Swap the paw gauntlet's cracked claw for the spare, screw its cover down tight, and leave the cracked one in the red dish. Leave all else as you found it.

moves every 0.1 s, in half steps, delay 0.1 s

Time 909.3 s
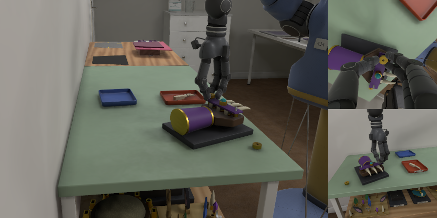C520 R537578501500600500583500556013t500481676i515517678m485517678e536451604

R503498501501598502500e478530505
R503496501500598500500
R503496501500600500500e481530506
R503498503500602500500
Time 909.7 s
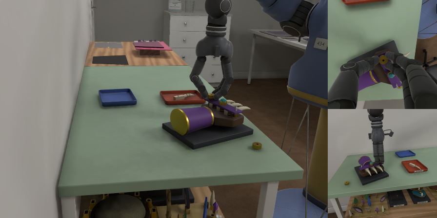C520 R537578502500600500599500486013t500481676i515517678m485517678e532457606

R504496500501600502500e484528502
R504496500501600502500
R504496500500600500500e484526502
R504496500500598500500
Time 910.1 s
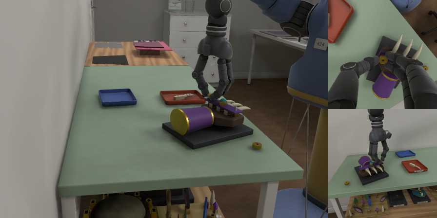C520 R537578502500600500563500423014t500481676i515517678m485516678e528462607

R504496500500600500500
R506496500500600500500e487528501
R504496500500600500500
R506496500500600500500e488524498
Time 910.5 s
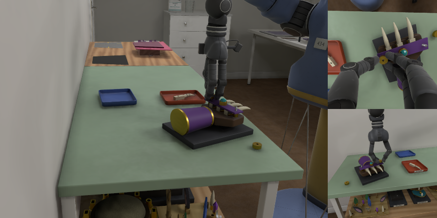C520 R538578502500600500495500400014t500481676i515517678m485517678e525467608

R506496498500600500500
R506496498500598500500e489522500
R504496498500572500500
R504496498501532502500
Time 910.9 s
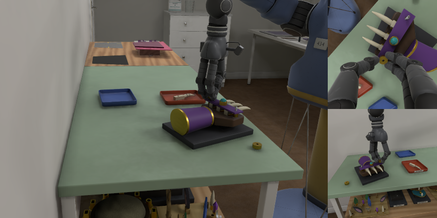C520 R538578502500600500431500428013t500481676i515517678m485517678e524471608

Ri500494498m500495498
Rt500507497m500496498
Rt500506498i500496499m500497499
R502496499500492500500t500503499i500498499m500498499e504490500
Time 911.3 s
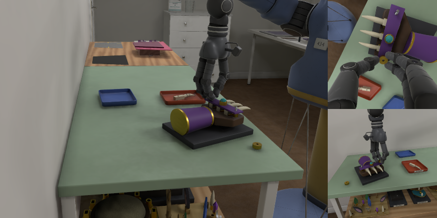C520 R538578502500600500426500433014t500481676i515517678m485517678e524471607

R502496499500480500500t500499500i500500499m500499500e515468500
R503496501500452500500t500498500i500501500m500502500e519464499
R503494501500424500500t500497500i500503500m500503500
R502496499499408498500t500496500i500504500m500504500e511478500
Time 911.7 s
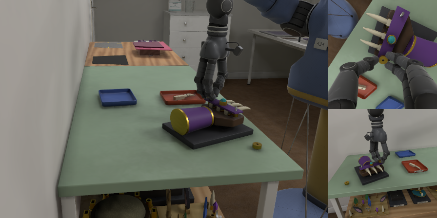C520 R538578502500600500445500416017t500479677i515519678m485518679e527465607

R500496500500404500500t500497500m500503500
R500498500500404500500t500499500m500503500
R500498500500402500500e513480495
R499498498500400500500
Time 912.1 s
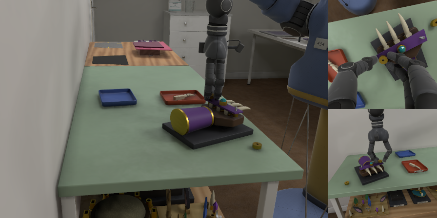C520 R538578502500600500513500401024t500476677i515522678m485522678e530459607

R502496499500404500500
R502496499500408500500
R501498497500408500500
R503498497500406500500
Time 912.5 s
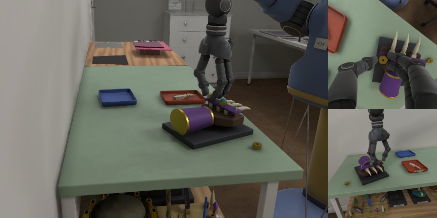C520 R537578502500600500574500433024t500476677i515522678m485523678e532455606

R503496497500402500500
R501496497500400500500e518478491
R501498497500400500500
R504498498500400500500e521474489
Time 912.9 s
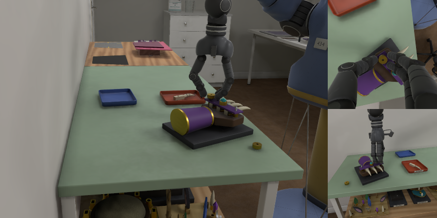C520 R537578502500600500600500500024t500476677i515522678m485523678e536450604

R504496498500400500500
R503496497500400500500
R503498497500400500500e523474488
R506498498500400500500
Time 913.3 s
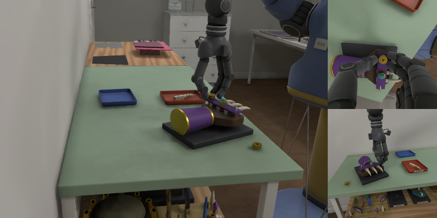C520 R537578501500600500574500567024t500476677i515522678m485523678e541444602

R506496500500400500500
R504496500500400500500e523474488
R504498498500400500500
R506496498500398500500e529472486
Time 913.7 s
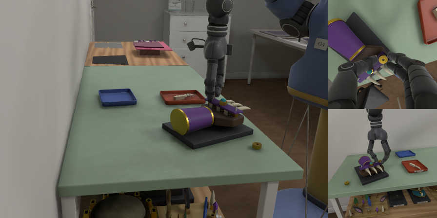C520 R538578501500600500508500600024t500476677i515522678m485523678e547438599

R504498500499398498500
R504496500499396498500e531472485
R505498502500396500500
R505496502500394500500
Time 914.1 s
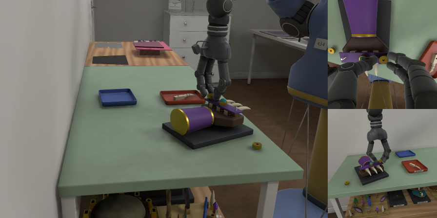C520 R538578501500600500437500578024t500476677i515522678m485523678e555431596

R505498502500394500500e532478483
R503498501499394498500
R503498501499396498500e534478478
R501498502500398500500
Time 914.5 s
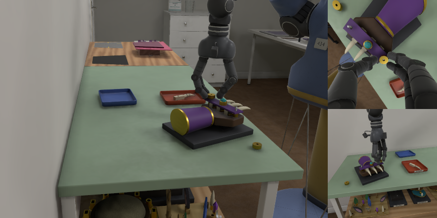C520 R539578502500600500401500510024t500476677i515522678m485523678e563426592

R503498501500430500500
hold
R502496499500496500500
hold
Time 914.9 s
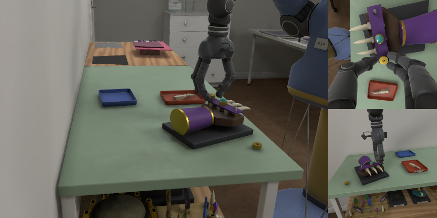C520 R539578502500600500405500470024t500476677i515522678m485523678e566423590

Rt500503500i500497500m500497500
R504498498500502500500t500505500i500495500m500494500
R502498499500504500500t500505500i500495500e480514508
R502498499500516500500t500505500i500495500m500494500e463526519
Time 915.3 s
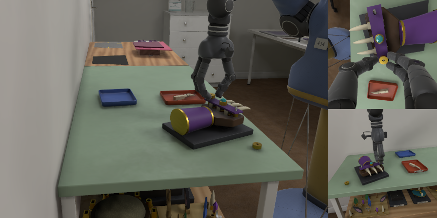C520 R539578502500600500404500471018t500479677i515519678m485520679e565424591

R502498499500530500500t500501500i500495500m500500499e450534525
R502498499500558500500t500503498i500498499m500496498
R503498497501586502500t500506497i500496498m500494497
R503500497501600502500t500510496i500495497m500492497
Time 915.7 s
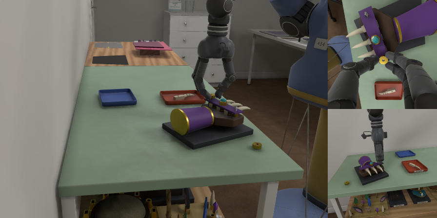C520 R538578502501600500400501503015t500480677i515517678m485518678e556430596

R501498497501602502500i500494498m500493498
R502498499500604500500
R502498499500604500500e466532512
R502498499501606502500
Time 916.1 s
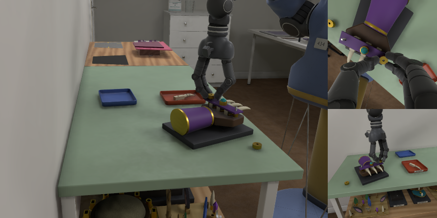C520 R538578501500600500429501571014t500481676i515517678m485518678e548437599

R502496499501606502500
R502498499500604500500
R502498499500602500500e471534508
R502498499500604500500
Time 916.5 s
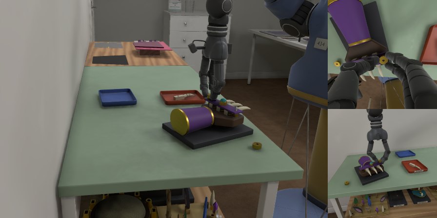C520 R538578501500600500499500600014t500481676i515517678m485517678e541444602

R502498499501602502500
R503498501501600502500e476530505
R503498501500598500500
R503498501500598500500e478530505
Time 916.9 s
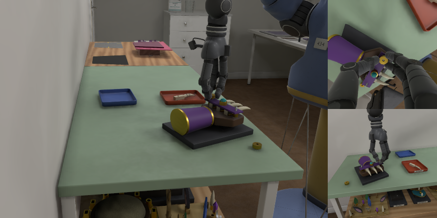C520 R537578501500600500568500573014t500481676i515516678m485517678e536450604

R503498501500598500500
R503496501501600502500
R503498501500600500500e480532504
R504498500500598500500
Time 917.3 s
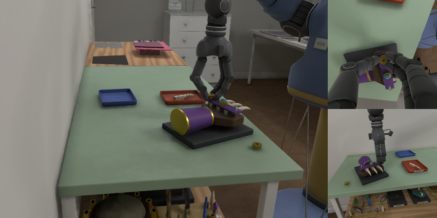C520 R537578502500600500600500509014t500481676i515516678m485518678e532456606

R504498500500598500500
R504498500500600500500e483528500
R504498500500600500500
R504498500500600500500
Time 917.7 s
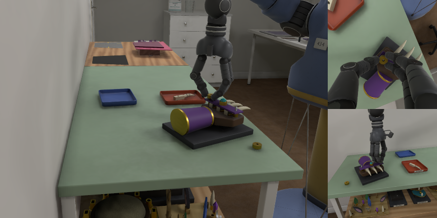C520 R537578502500600500580500440014t500481676i515516678m485517678e528461607

R504498500500598500500e486528502
R504498498501600502500
R504498498501600502500e488524498
R504498498500598500500
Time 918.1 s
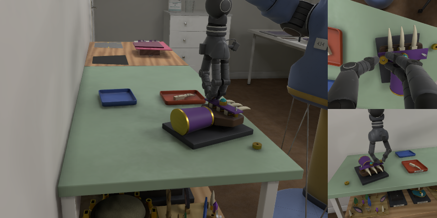C520 R538578502500600500518500402014t500481676i515516678m485517678e526467608

R504498498500600500500e487526501
R504498498500600500500
R504496498500598500500e489524500
R504498498500578500500
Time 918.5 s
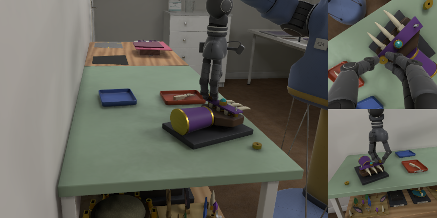C520 R538578502500600500448500415013t500481676i515516678m485517678e523471608

R502498499500538500500
hold
hold
R502496499501488502500t500507498i500496499m500496499e510478498
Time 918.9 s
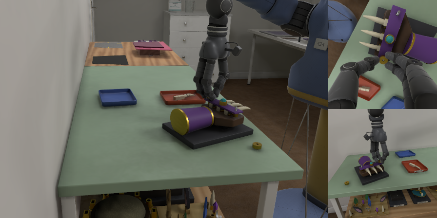C520 R538578502500600500428500431013t500481676i515516678m485517678e523473608

R502496499500472500500t500502499i500499499m500499499e520458496
R502496499500442500500t500499500i500501500m500501500
R501496502500414500500t500498500i500502500m500502500e514472498
R500496500500402500500t500497500i500503500m500503500
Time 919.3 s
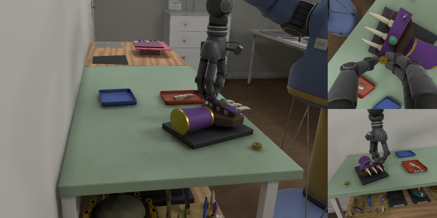C520 R538578502500600500452500412016t500479677i515517678m485518678e527465607

R500496500500400500500t500497500i500503500m500504500e513476499
R502498499500400500500
R502496499500400500500e514478497
R502496499500402500500i500502500
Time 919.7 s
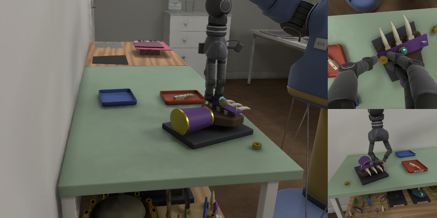C520 R538578502500600500523500403023t500476677i515521678m485522678e530459607

R500498500500406500500e513480495
R501498497500410500500e505492496
R501498497500408500500
R501498497500404500500
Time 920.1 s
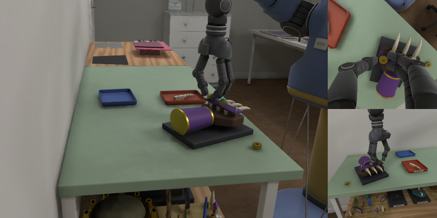C520 R537578502500600500580500440024t500476677i515522678m485522678e532456606

R503496497500400500500e516478491
R503496497500398500500
R503496497500402500500e520476490
R504498498500402500500
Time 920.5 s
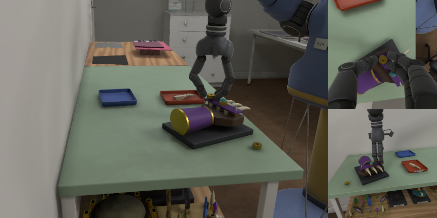C520 R537578501500600500599500510024t500476677i515522678m485523678e536451604

R504496498500400500500e521474489
R504498498500400500500
R503496497500400500500e523474488
R506498498500400500500
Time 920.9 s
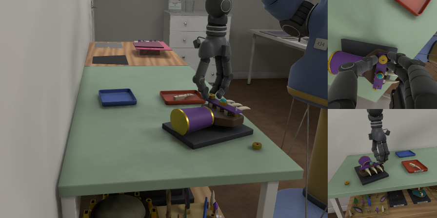C520 R537578501500600500567500574024t500476677i515522678m485523678e541444602

R506498498500400500500e523474488
R504496498499398498500
R504496498499396498500e527472487
R504498500500396500500
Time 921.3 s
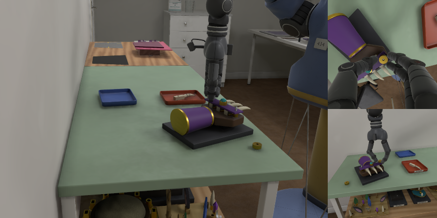C520 R538578501500600500498500600024t500476677i515522678m485523678e547438599

R507498501500396500500
R504496500500396500500e529474486
R504498500500394500500
R505498502500396500500e533474485
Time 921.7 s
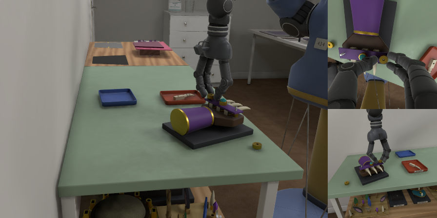C520 R538578501500600500428500570024t500476677i515522678m485523678e554432596

R505498502499396498500
R503496501499396498500e534476482
R501498502500394500500
R501498502500416500500
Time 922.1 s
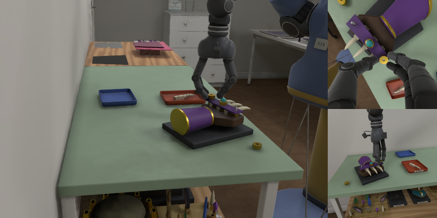C520 R539578502500600500400500500024t500476677i515522678m485523678e563426592

R503498501500456500500
hold
hold
hold
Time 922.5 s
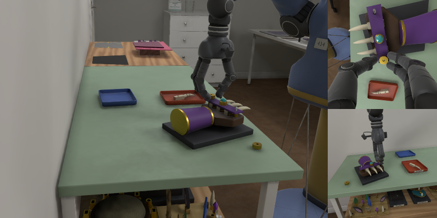C520 R539578502500600500404500470024t500476677i515522678m485523678e564425591

R504496498500502500500t500505500i500495500m500495500
R504496498500506500500e478516509
R502498499500520500500t500505500i500495500m500495500e458528519
R502500499500536500500t500505500i500498500m500500499e441542526
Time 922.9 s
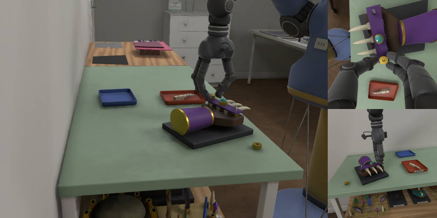C520 R539578502500600500403500474017t500480677i515519678m485520679e560427594

R503500497500562500500t500502499i500498499m500497499e412570538
R503500497501586502500t500506497i500495498m500495498e396594542
R501498497501596502500t500509496i500492497m500490497
R503498497500600500500t500511495i500492497
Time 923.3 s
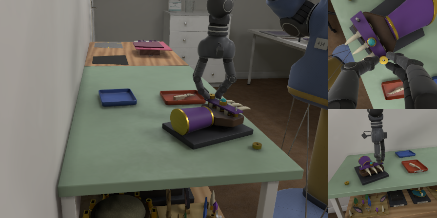C520 R539578501500600500403500524015t500481677i515518678m485519678e544442601

R503496497501600502500m500493498
R501498497501600502500t500511496
R501498497500598500500
R502496499500598500500
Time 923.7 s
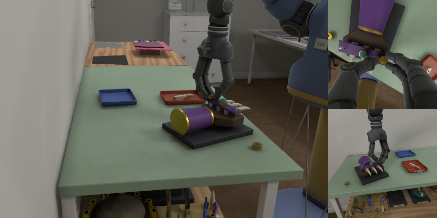C520 R538578501500600500444500583013t500482676i515517678m485518678e537449604

R502498499500600500500e479530502
R502498499500600500500
R502496499501598502500
R503498501503594501500e481530501
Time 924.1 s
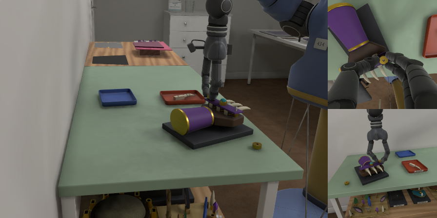C520 R538578501500600499515501599013t500482676i515517678m485518678e533455605

R503498501500590500500e487520501
R503498501500592500500e492510501
R503496501500594500500
R503498501500598500500e486524502
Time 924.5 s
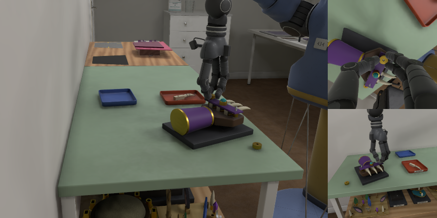C520 R537578501500600500574500567013t500482676i515517678m485517678e531458606

R503498501500598500500
R504496500501598502500
R505498502500600500500e485530500
R504498500500598500500
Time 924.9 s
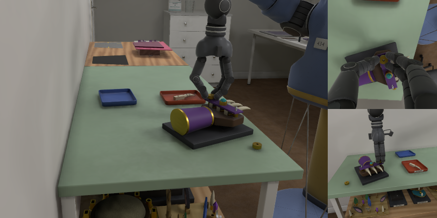C520 R537578502500600500600500500013t500481676i515517678m485517678e528463607

R504496500500598500500
R504498500500598500500e487526501
R506498500500598500500
R506496500500600500500
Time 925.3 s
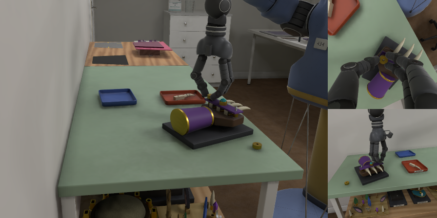C520 R537578502500600500575500433013t500482676i515517678m485517678e525468608

R506498500500600500500e487528499
R506498500500600500500
R506496498500596500500e493516499
R506498498500592500500e507488495
